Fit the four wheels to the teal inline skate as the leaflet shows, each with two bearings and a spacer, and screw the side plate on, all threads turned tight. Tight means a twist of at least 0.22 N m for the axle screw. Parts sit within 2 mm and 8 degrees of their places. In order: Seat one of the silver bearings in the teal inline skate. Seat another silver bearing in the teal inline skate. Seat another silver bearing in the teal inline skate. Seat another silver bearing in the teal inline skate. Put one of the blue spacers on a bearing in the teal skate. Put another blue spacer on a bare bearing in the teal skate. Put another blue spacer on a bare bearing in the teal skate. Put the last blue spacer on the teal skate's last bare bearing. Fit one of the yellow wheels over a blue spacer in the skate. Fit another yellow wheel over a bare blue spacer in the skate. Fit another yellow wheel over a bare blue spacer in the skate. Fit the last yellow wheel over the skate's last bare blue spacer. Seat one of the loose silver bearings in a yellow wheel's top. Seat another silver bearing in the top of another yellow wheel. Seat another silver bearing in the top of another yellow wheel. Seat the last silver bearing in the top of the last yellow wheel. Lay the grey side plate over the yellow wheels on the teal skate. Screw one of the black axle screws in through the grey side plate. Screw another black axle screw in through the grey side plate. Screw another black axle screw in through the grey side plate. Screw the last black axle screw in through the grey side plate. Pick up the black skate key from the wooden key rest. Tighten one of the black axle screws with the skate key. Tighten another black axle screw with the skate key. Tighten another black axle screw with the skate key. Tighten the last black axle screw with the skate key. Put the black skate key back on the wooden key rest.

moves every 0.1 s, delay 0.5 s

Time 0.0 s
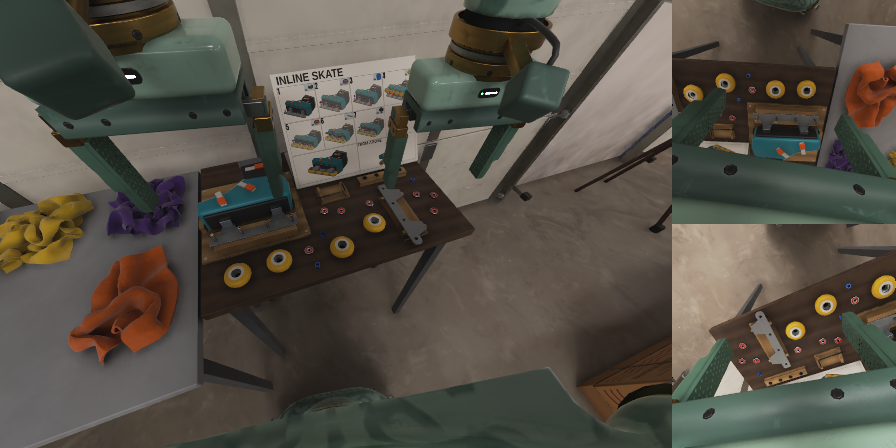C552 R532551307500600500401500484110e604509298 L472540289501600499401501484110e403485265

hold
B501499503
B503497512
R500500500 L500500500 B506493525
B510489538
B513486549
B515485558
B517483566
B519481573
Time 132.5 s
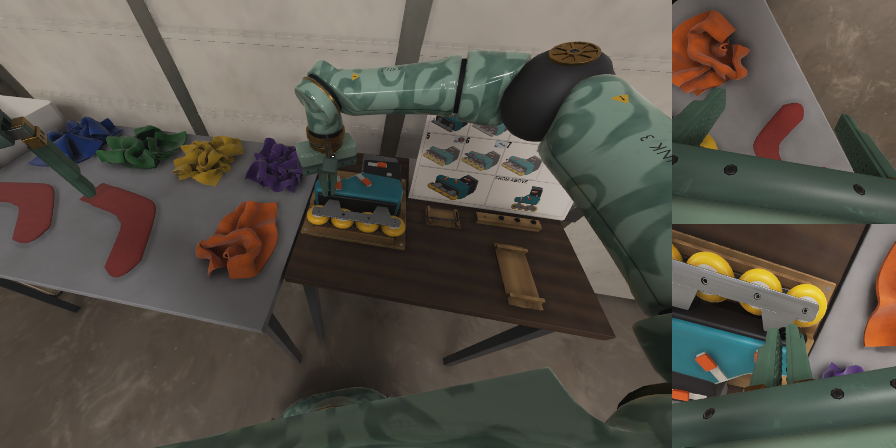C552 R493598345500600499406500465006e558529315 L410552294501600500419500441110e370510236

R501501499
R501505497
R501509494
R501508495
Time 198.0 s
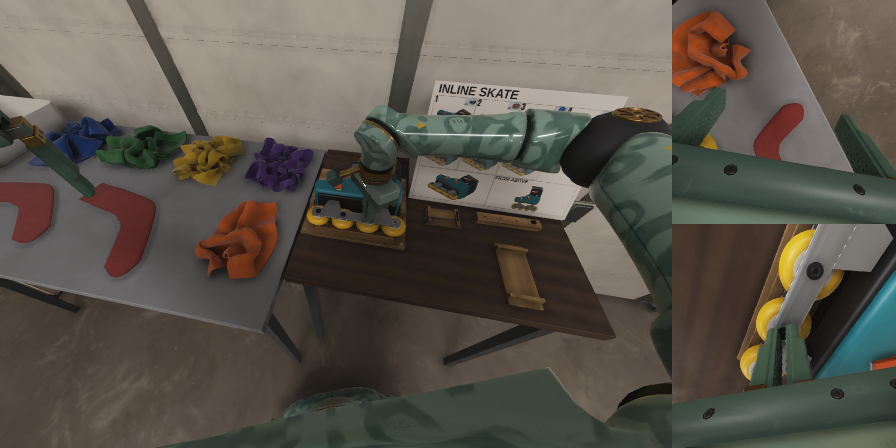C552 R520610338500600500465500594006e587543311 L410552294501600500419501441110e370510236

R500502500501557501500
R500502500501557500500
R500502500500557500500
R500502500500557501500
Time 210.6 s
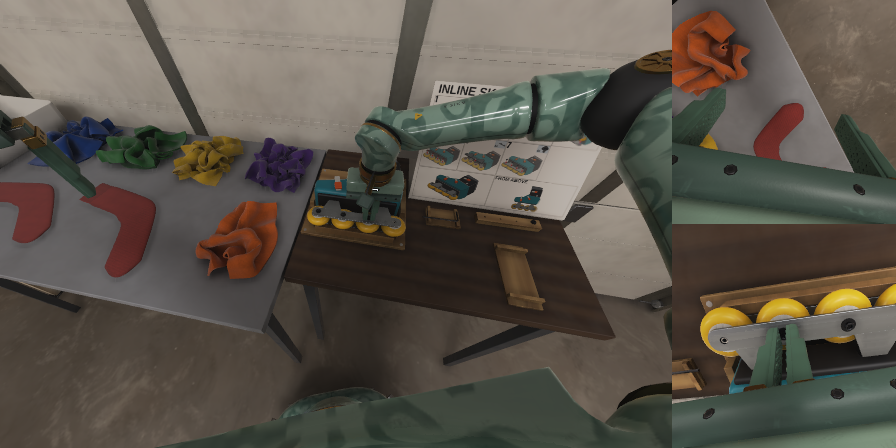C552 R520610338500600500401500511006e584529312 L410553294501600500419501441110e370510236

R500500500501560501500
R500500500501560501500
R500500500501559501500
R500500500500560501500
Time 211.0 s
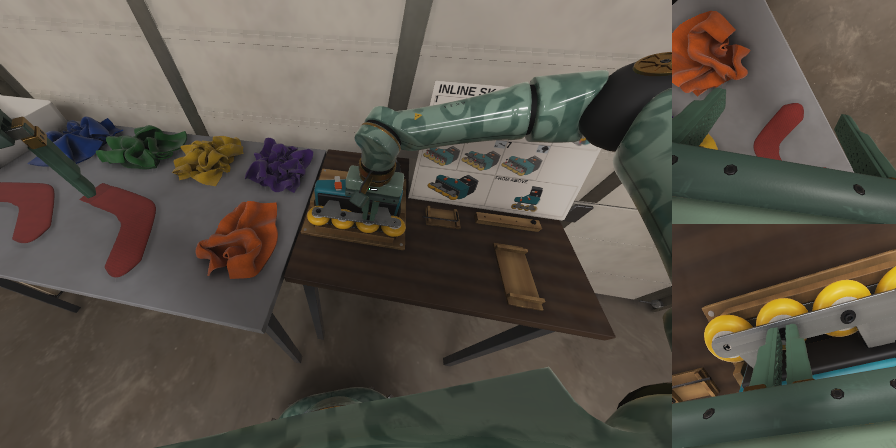C552 R520610338500600500406500534006e584530312 L410553294501600500419501441110e370510236

R500500500500560501500
R500500500501559500500
R500500500501559500500
R500500500501560500500
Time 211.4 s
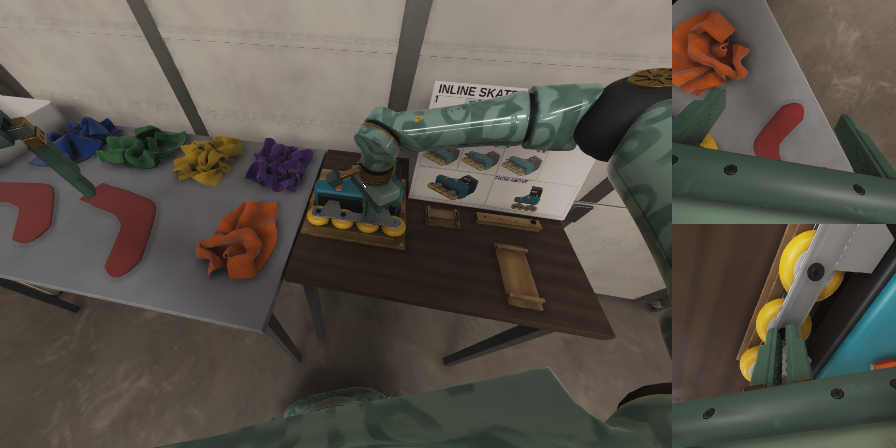C552 R520610338500600500465500594006e585533312 L410553294501600500419501441110e370510236

R500500500501560501500e503516498
R500500500501559501500
R500500500500558500500
R500500500500559500500
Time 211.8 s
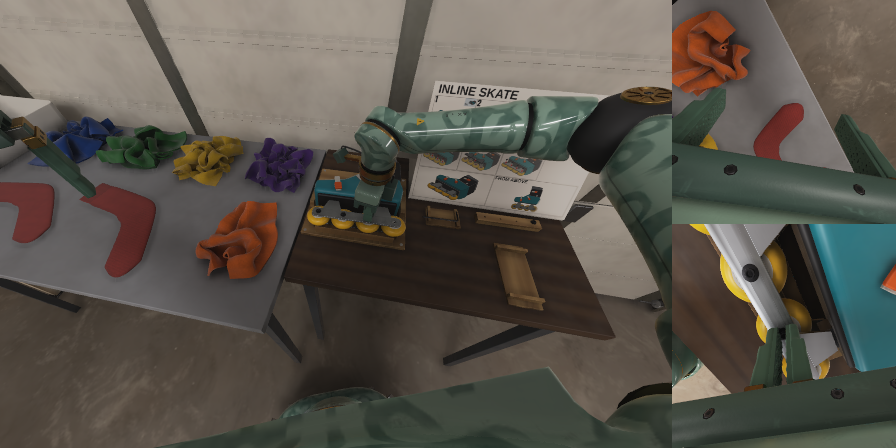C552 R520610338500600500549500587006e586538312 L410553294501600500419501441110e370510236

R500500499501560500500
R500501499501559501500
R500501499501560501500
R500501499500559500500
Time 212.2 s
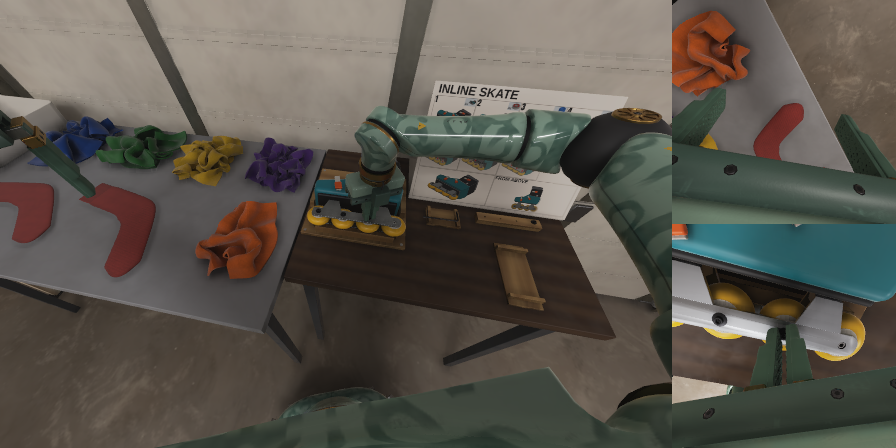C552 R520610338500600500598500518006e587543311 L410552294501600500419501441110e370510236

R500501499500560500500
R500501499500560501500
R500501499501560501500
R500501499500559500500
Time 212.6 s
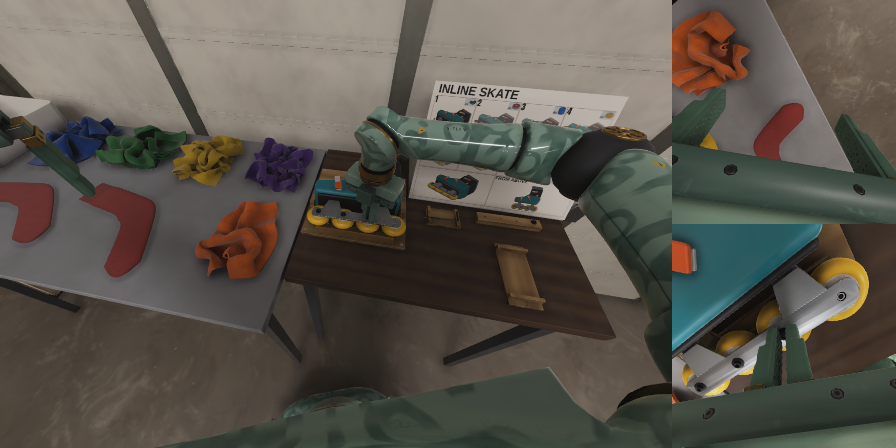C552 R520610338500600500577500436006e587549310 L410552294501600500419501441110e370510236

R500501499500546500500
R500501499500524500500
hold
hold
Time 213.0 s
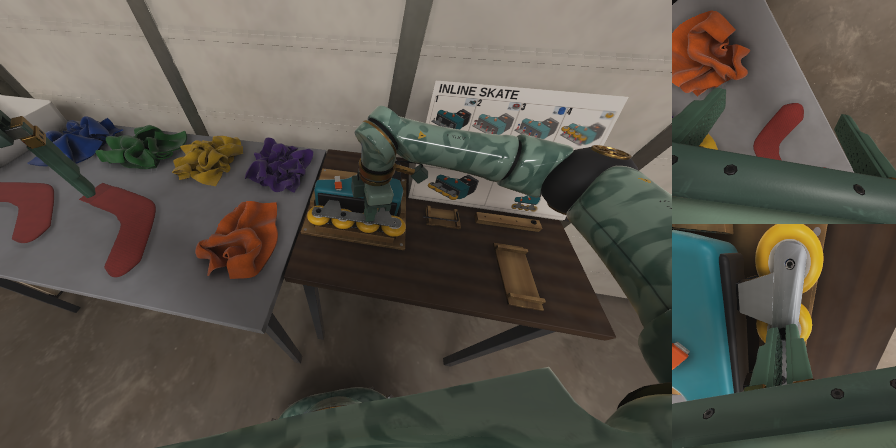C552 R520610338500600500501500400006e587555309 L410552294501600500419501441110e370510236

R500501499500499500513
hold
hold
hold
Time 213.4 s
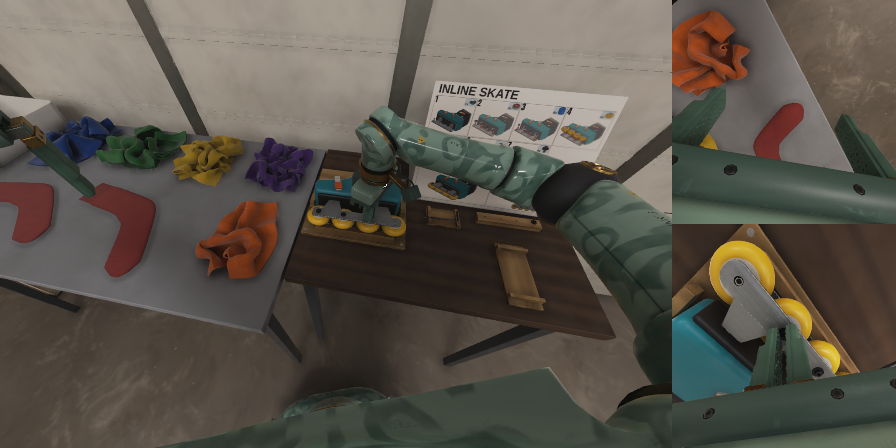C552 R520610338500600500441500419006e586559308 L410552294501600500419501441110e370510236

R499499499500496500500
R500499499500476500500
R500499500500454500500
R500499500499442500500
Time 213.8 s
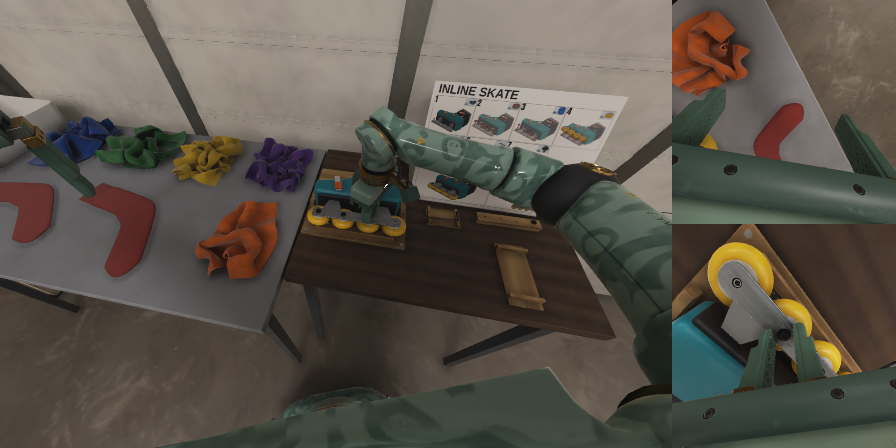C552 R520610338500600500440500420019e586559307 L410552294501600500419501441110e370510236

R500499500499440500500
R501499500499441500500
R501499499500441500500
R500499499500441500500
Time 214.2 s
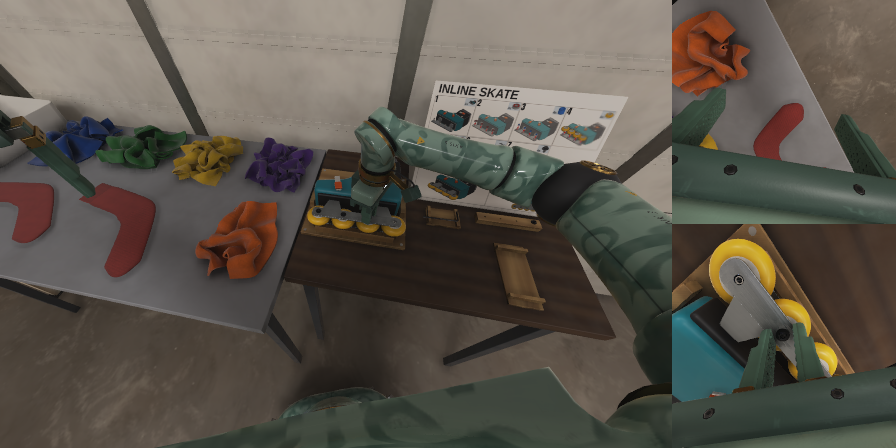C552 R520610338500600500452500412019e586558308 L410552294501600500419501441110e370510236

R500499500500440500500
R500499500499441500500
R500499500499441500500
R500499500500441500500
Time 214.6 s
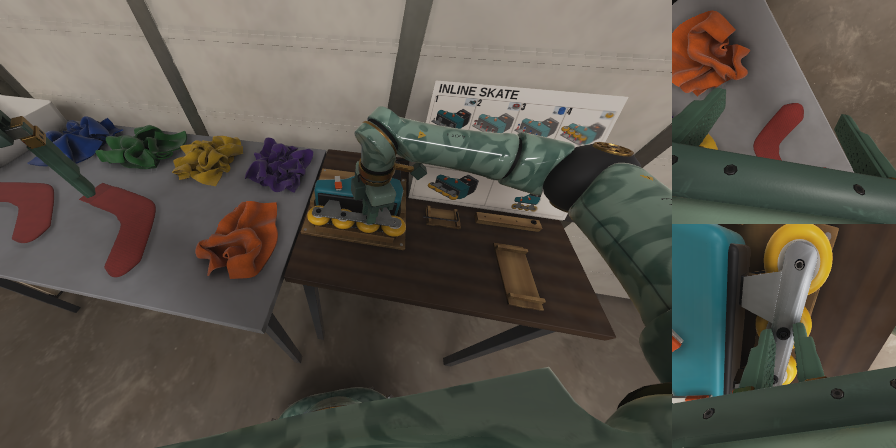C552 R520610338500600500535500406019e587552309 L410552294501600500419501441110e370510236

R500499500500441500500
R500499499500440500500
R500499500500440500500
R500499500500440500500
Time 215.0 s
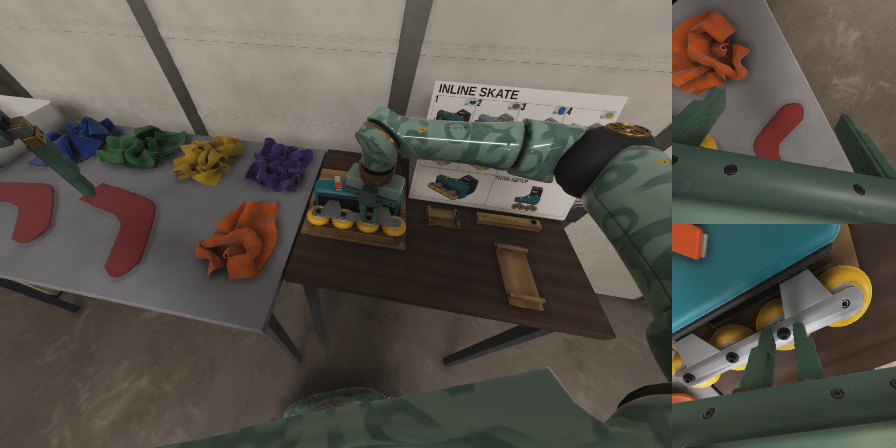C552 R520610338500600500594500467019e587546310 L410552294501600500419501441110e370510236

R500499500500441499500
R500499499500441499500
R500499499499441500500
R500499499499441500500
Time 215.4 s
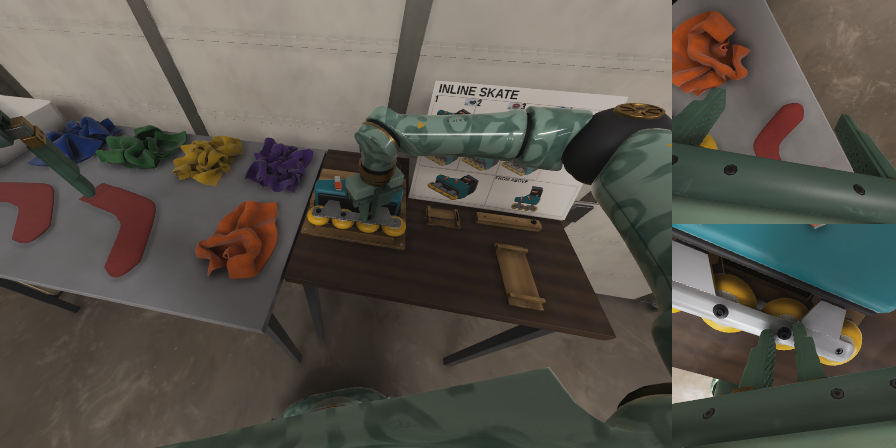C552 R520610338500600500586500551019e587541311 L410552294501600500419501441110e370510236

R500499500500441500500
R500499500500441500500
R500500500499440499500
R500499500499440499500
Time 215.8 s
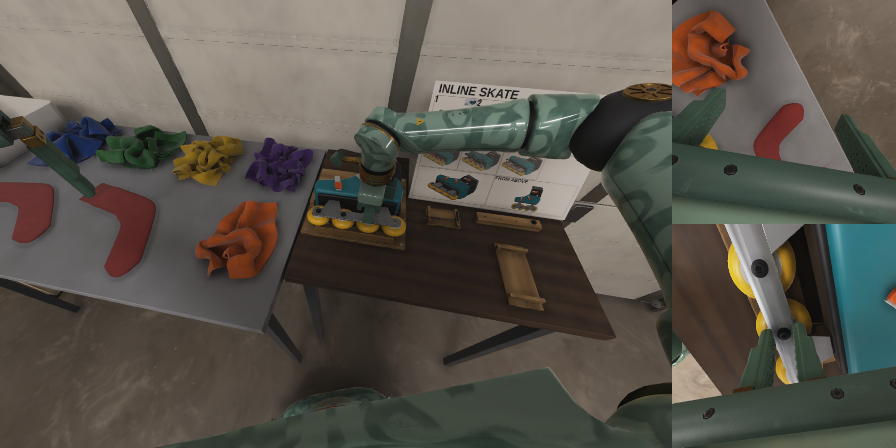C552 R520610338500600501516499599019e586536312 L410552294501600500419501441110e370510236

R500499500500445500500
R500499499500465500500
hold
R500500499500498500500
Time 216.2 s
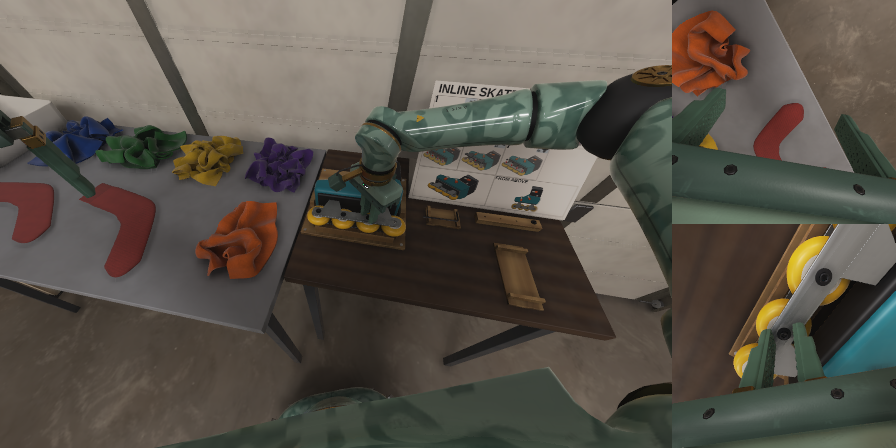C552 R520610338500600501435499576019e585532312 L410552294501600500419501441110e370510236

hold
R500499500500500500481
hold
hold
